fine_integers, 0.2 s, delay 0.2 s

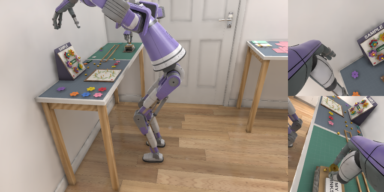R 280 -492 891, 0 0 -100, 37 93 0, 9, tips 16 29 124, 16 63 125, 7 45 62, -10 43 56. L 399 325 1180, 0 0 -100, -100 0 0, 96, tips 15 12 123, 21 -106 124, 4 -106 125, -13 -107 122. Base. Camera -210 1368 1346, 17 -86 -48, -98 -17 -5
28007,-49174,89079,5853,30864,-16,945,1577,2920,12427,1574,6252,12522,669,4477,6233,-987,4319,5562,39873,32522,117965,22203,-22220,-15,9600,1503,1199,12308,2110,-10566,12423,398,-10620,12530,-1255,-10690,12154,0,0,0

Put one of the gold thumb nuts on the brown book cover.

27797,-49238,89005,5861,30858,-28,0,1675,4073,12127,1721,5188,12211,669,4480,6226,-983,4238,5615,39865,32530,117966,22202,-22219,-14,9600,1503,1199,12308,2110,-10566,12424,398,-10620,12530,-1255,-10691,12154,-3,-1,1
